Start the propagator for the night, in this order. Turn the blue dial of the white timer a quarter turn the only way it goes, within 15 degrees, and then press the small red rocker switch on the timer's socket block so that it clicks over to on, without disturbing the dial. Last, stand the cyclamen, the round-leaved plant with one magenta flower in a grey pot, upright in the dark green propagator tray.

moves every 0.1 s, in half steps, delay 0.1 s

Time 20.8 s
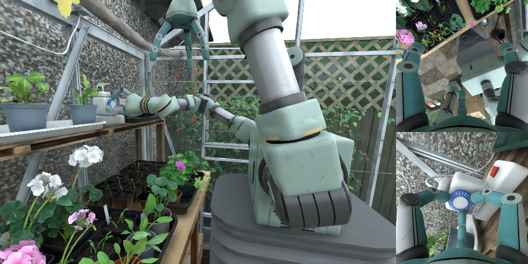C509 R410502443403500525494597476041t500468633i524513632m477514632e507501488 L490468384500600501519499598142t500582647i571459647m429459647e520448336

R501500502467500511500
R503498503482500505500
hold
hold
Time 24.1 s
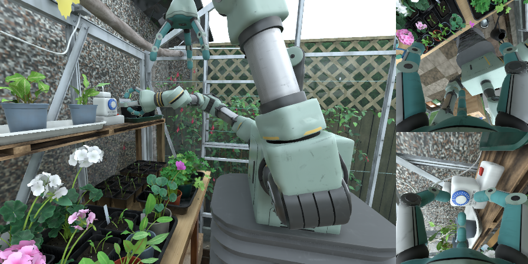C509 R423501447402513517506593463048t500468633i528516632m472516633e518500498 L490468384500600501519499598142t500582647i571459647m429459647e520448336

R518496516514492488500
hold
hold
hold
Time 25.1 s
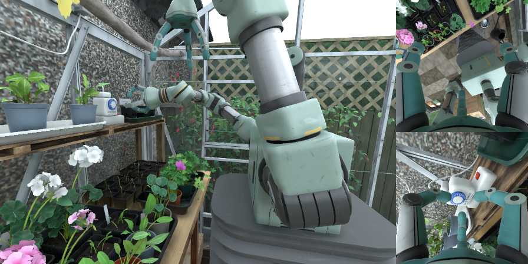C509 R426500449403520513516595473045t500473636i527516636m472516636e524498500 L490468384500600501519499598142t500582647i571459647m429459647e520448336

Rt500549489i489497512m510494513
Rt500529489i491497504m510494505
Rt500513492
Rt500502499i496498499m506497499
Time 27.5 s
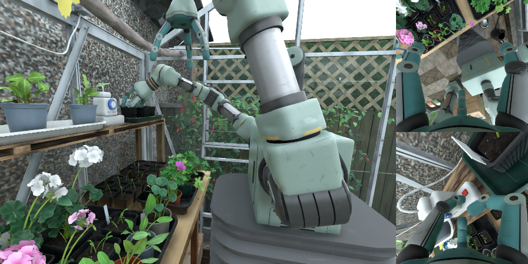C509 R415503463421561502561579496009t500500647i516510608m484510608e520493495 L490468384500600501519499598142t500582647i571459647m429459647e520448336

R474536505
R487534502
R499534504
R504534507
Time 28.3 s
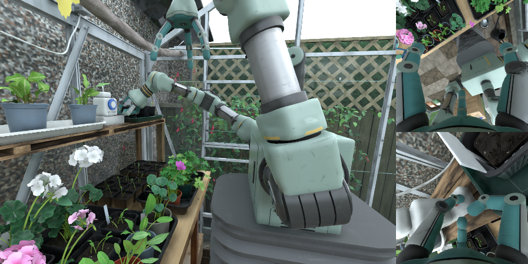C509 R410513464423564501564577499011t500497648i516510608m484510608e516498495 L490468384500600501519499598142t500582647i571459647m429459647e520448336

R496504505t500505498
R495488503
R499472502t500506498
R513456500t500504498e499464477
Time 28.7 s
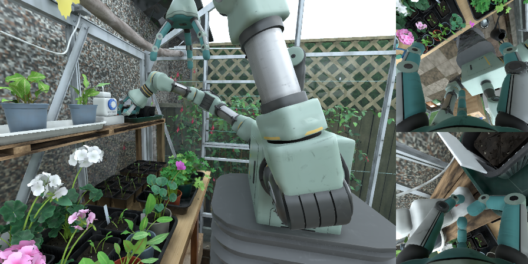C509 R409512465423564501564577499010t500499647i516510608m484510608e516498494 L490468384500600501519499598142t500582647i571459647m429459647e520448336

R539446497t500501500
R568444496499502502500t500498501
R590452486500506508500
R599464469502514515500
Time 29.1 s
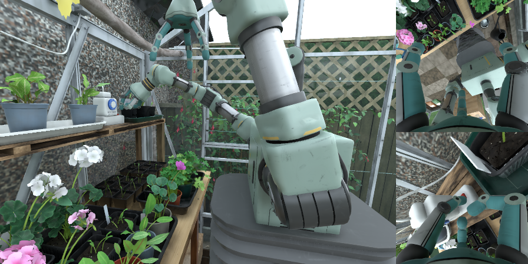C509 R414504464423564502564577499011t500502646i516510608m484510608e519493494 L490468384500600501519499598142t500582647i571459647m429459647e520448336

R599476451502518521500t500499500
R593482441503522526500 L501498502
R579488445501520523500e534452485
R563492457501516519500
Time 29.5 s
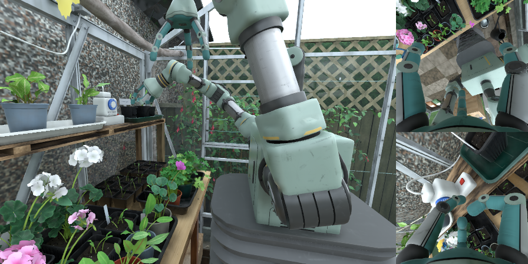C509 R430498457417555510555583494009t500500647i516510608m484510608e530488497 L490468384500600501519499598142t500582647i571459647m429459647e520448336

R542496473500510513500
R523498486
R509500497
hold
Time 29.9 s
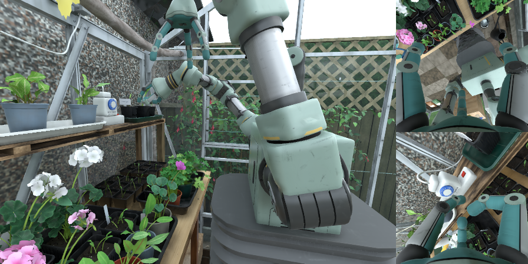C509 R438497451413547517546588491009t500500647i516510608m484510608e534483496 L490468384500600501519499598142t500582647i571459647m429459647e520448336

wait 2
Rt500496502i501500504m499500504
Rt500476507i509505521m491505521
Rt500450508i529517537m471517537
Rt500432500i544525534m456525534
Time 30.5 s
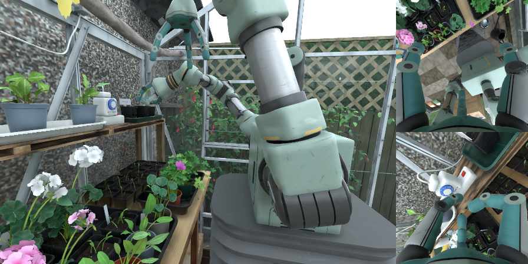C509 R438497450413547517546588491023t500487651i520511620m480512620e534483496 L490468384500600501519499598142t500582647i571459647m429459647e520448336

Rt500441493i546527518m454526518
Rt500464492
Rt500484495i515509499m485509499
Ri505503499m495503499
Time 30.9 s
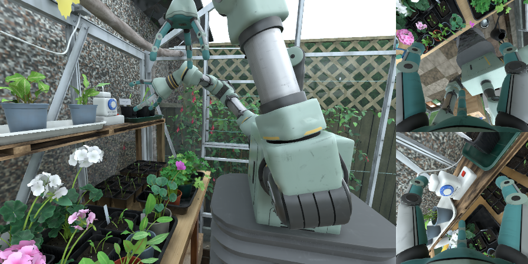C509 R438497450413547517546588491142t500421648i568540647m432539647e534483496 L490468384500600501519499598142t500582647i571459647m429459647e520448336

hold
Rt500505502i497498501m503498501
Rt500534510i485493506m514492506
Rt500567508i466483510m534480510
Rt500591492i455478509m546473508
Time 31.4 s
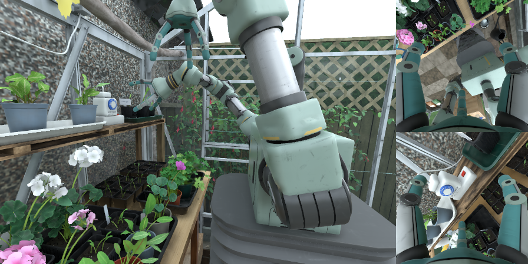C509 R438497450413547517546588491137t500426650i567539648m432539648e534483496 L490468384500600501519499598142t500582647i571459647m429459647e520448336

Rt500584474i458479504m542475504
Rt500553475m525485500
hold
Rt500505496i493497499m505497499
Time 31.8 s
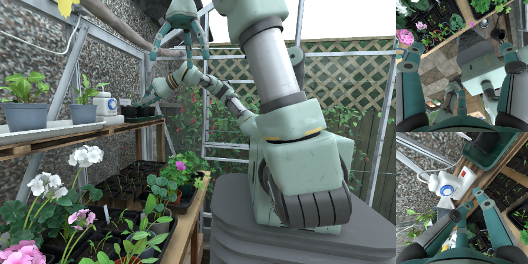C509 R438497450413547517546588491037t500526636i522517657m477513657e534483496 L490468384500600501519499598142t500582647i571459647m429459647e520448336

Rt500493504i489492491m512493491
Rt500478514i494493475m507496476
Rt500475513i498494459m501500459
Rt500480509i508501461m494504464
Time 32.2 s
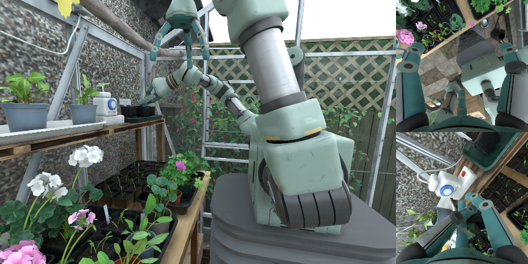C509 R438497450413547517546588491014t500524637i508508648m491505648e534483496 L490468384500600501519499598142t500582647i571459647m429459647e520448336

Rt500480508i503503474
Rt500487506i502504489m499503486
Rt500494502i503503497m498502494
Ri503502497
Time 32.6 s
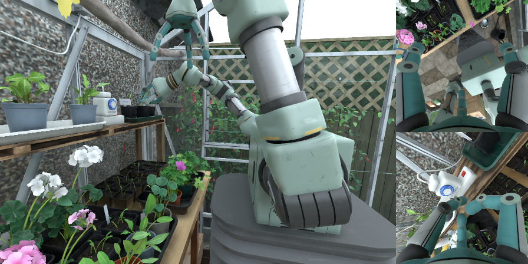C509 R438497450413547517546588491008t500502646i514508611m485508612e534483496 L490468384500600501519499598142t500582647i571459647m429459647e520448336

R493504508501498498500
R473508519500494494500t500499500
R448512532498490487500
R425518546498486480500
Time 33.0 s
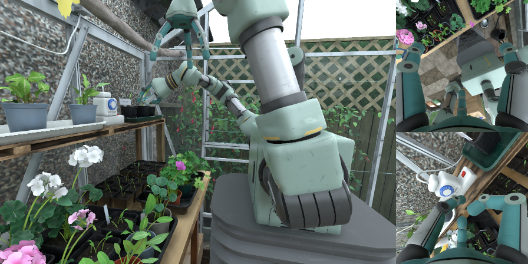C509 R437497451414548516547588492010t500500647i517509608m484509608e533484497 L490468384500600501519499598142t500582647i571459647m429459647e520448336

R413520553498482479500
R408522556498480479500
R414524549498482480500
R422528537498486487500
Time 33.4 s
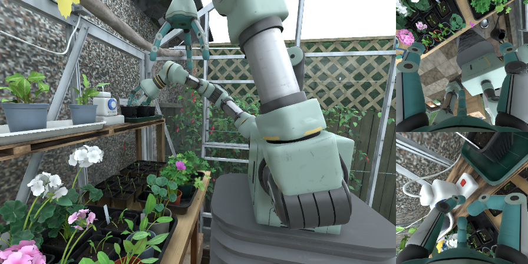C509 R423501459419559507559581496010t500500647i517510608m484509608e525490496 L490468384500600501519499598142t500582647i571459647m429459647e520448336

R437534521498492491500
R452536508
R470538503
R487536502e486506492
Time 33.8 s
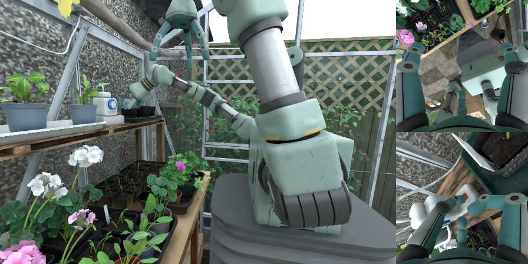C509 R410506463424565501565576499010t500500647i517510608m484509608e516494492 L490468384500600501519499598142t500582647i571459647m429459647e520448336

R498536506
R503534509
R503532509
Rt500502499
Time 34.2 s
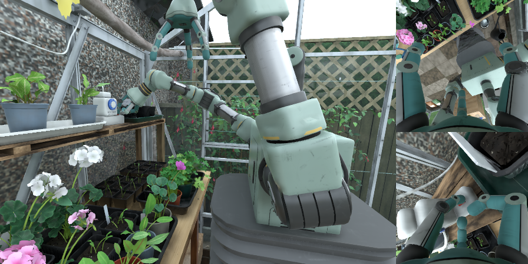C509 R409511464423564501564577499011t500498648i517510608m484509608e515496493 L490468384500600501519499598142t500582647i571459647m429459647e520448336

Rt500504498
R496524507t500506497
hold
Rt500507497
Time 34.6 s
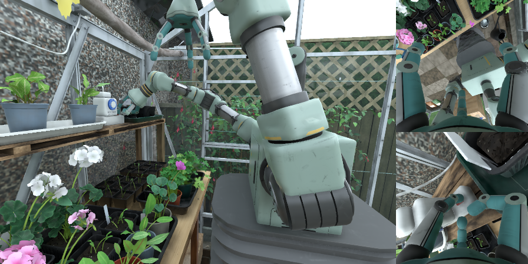C509 R409512464422563501563578498013t500495649i517510608m484509608e516497494 L490468384500600501519499598142t500582647i571459647m429459647e520448336

R494514506t500508497
R493498504t500509496
R497480503t500510495
R508464500
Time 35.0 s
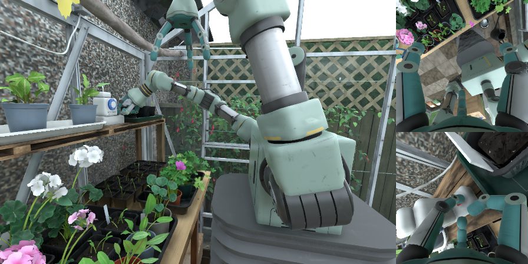C509 R409511464423564501564577499010t500499648i517510608m484509608e515497493 L490468384500600501519499598142t500582647i571459647m429459647e520448336

R534450498t500506497
R568442496501502502500t500498501
R591450488502506507500t500495503
R603462471502512515500e566458518
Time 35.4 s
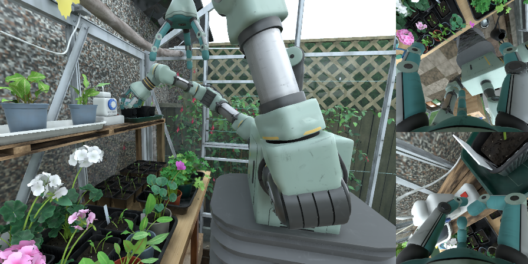C509 R415503463423564502564577499012t500504645i517510608m484509608e518493493 L490468384500600501519499598142t500582647i571459647m429459647e520448336

R602476454502518521500
R598482444503520526500
R585488448501520523500
R565492459501516519500
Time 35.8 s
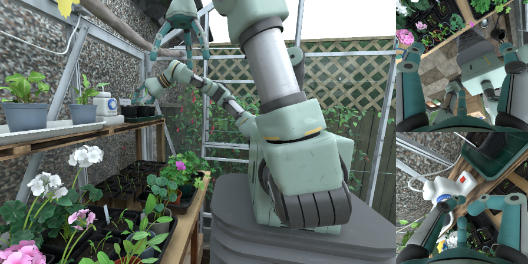C509 R432498455416553511553585494010t500501647i517510608m484509608e530487497 L490468384500600501519499598142t500582647i571459647m429459647e520448336

R543496475500510513500
R522498488
R509500497499502502500
hold
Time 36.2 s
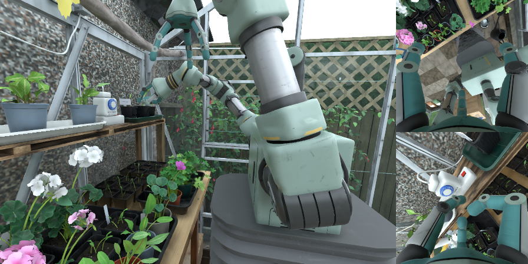C509 R438497451413547517546588492010t500501647i517510608m484509608e534483496 L490468384500600501519499598142t500582647i571459647m429459647e520448336

hold
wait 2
Rt500499500i500500501
Rt500488504i503502511m497502511
Rt500462508i517510531m482510531
